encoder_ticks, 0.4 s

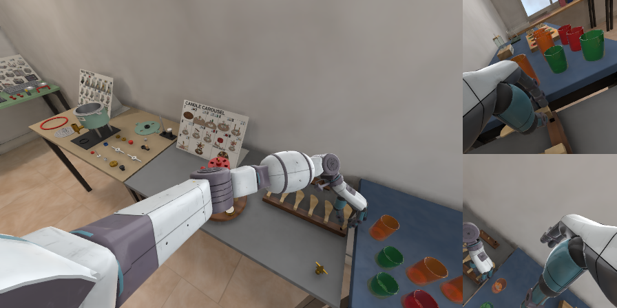R joints 1 113 15 120 91 -56 42, 560 -409 1332, 0 0 -100, 100 0 0, 119, tips 21 -14 152, 30 130 154, 6 130 155. L joints 63 1 -73 56 99 -62 -61, 610 -289 858, -18 -15 -97, 19 97 -18, 8, tips 21 -43 153, 34 -72 154, 9 -72 154. Torso joints 568. Base. Head 18 42. Camera 107 26 1555, 71 23 -67, 31 -95 0
2059,3339,2218,3415,3080,1415,2522,119,21,-14,152,30,130,154,6,130,155,2764,2054,1213,2689,3175,1348,1359,8,21,-43,153,34,-72,154,9,-72,154,568,0,0,2048,2253,2526

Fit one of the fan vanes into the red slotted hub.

2059,3339,2219,3414,3080,1416,2522,119,21,-13,152,30,130,154,6,130,155,2767,2063,1209,2703,3177,1353,1370,0,24,-65,145,32,-62,151,8,-63,150,568,0,0,2048,2253,2526
